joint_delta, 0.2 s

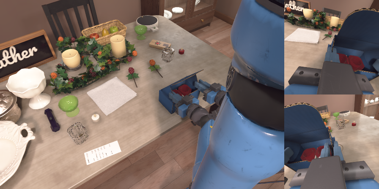R joints -27 -16 91 -101 -18 106, 508 -70 112, 97 16 -17, 16 -99 -1, 16. L joints -41 -11 88 -88 -51 100, 495 83 112, 97 19 -17, 19 -98 1, 2. Torso joints 720. Base. Camera -10 424 787, 62 -24 -74, -39 -92 -3

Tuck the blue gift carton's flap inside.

R481469566711484291484 L500500500501500500498 B500500500
